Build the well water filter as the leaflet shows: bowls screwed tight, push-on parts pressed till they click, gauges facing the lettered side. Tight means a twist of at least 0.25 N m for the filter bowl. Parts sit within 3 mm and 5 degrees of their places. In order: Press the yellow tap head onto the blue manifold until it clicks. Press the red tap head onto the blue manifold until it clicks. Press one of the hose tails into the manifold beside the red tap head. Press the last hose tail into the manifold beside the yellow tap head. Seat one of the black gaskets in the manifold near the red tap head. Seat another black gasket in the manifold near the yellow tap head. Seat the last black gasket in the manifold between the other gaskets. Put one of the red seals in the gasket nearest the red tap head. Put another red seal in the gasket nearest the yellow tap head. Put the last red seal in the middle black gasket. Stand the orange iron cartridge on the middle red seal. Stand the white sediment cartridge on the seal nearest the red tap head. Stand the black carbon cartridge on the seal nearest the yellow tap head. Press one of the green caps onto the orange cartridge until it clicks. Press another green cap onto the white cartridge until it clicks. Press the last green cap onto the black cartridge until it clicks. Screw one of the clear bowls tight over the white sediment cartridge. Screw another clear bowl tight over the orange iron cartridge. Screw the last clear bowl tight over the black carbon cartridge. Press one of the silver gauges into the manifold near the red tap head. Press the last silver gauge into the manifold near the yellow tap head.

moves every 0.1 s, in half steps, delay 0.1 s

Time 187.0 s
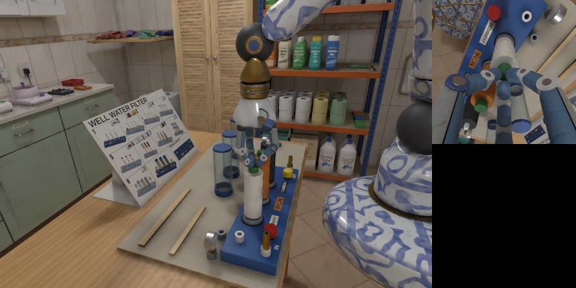C524 R518573388500600500407500536008t500488646i510505645m490506646e587468376

R501522504
hold
Rt500501500i501502502m502499499
R500506502t500506497i494498498m509495495
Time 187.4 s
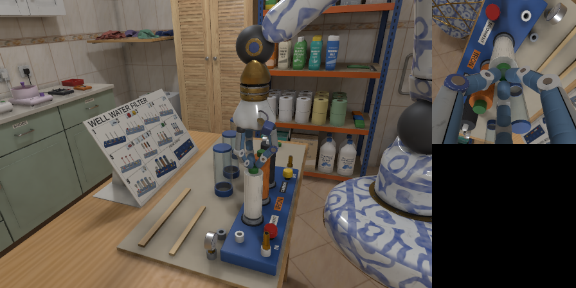C524 R518573388499600500407499536008t500487646i510505644m489506646e586468376

R500494502t500512494i487494493m516491490
R500492502t500512494i486493492m516491490
Rt500507497i494497497m509495495
Rt500496503i505504504m495503503
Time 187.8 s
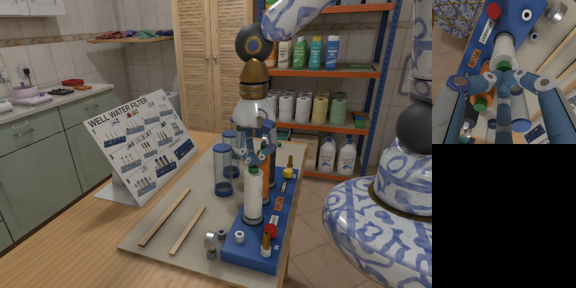C524 R519572388500600500407500536000t500492644i506503643m494503644e587468376

hold
R500498502t500494502i507505503m493504502
R504486507t500490500i510506501m490506501
R506474519t500487500i512507500m488507500
